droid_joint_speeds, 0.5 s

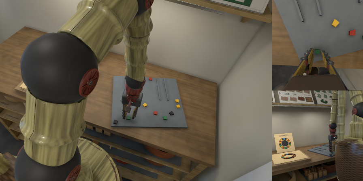R joints -3 25 41 102 2 12 -17, 478 26 930, 0 1 -100, 31 -95 -1, 32. Torso joints 415. Base. Camera -10 -185 1768, 60 24 -76, 49 -86 11

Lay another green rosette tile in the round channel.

[0.00, 0.00, 0.00, 0.00, 0.00, 0.00, 0.00, 0.76, 0.000, 0.000, 0.000, 0.000]
